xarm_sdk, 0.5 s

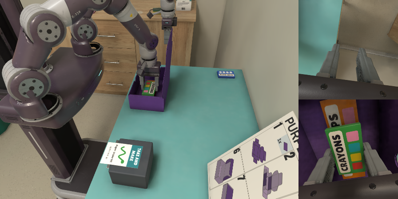R 350 130 37, 0 -1 -100, -100 0 0, 54. L 393 417 132, 0 0 -100, -3 100 0, 34. Base. Camera 503 -582 599, -16 73 -66, 98 18 -4
right.set_servo_cartesian([349.7, 129.7, 37.4, 179.9, -0.4, -90.2])
right.set_gripper_position(491)
left.set_servo_cartesian([393.1, 416.9, 131.7, -179.7, -0.1, -178.4])
left.set_gripper_position(307)
base.move(0.0, 0.0, 0.0)

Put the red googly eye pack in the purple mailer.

right.set_servo_cartesian([349.1, 129.3, 30.3, 180.1, -0.1, -90.2])
right.set_gripper_position(627)
left.set_servo_cartesian([392.9, 416.8, 131.7, -179.8, -0.1, -178.4])
base.move(0.0, -0.1, 0.0)
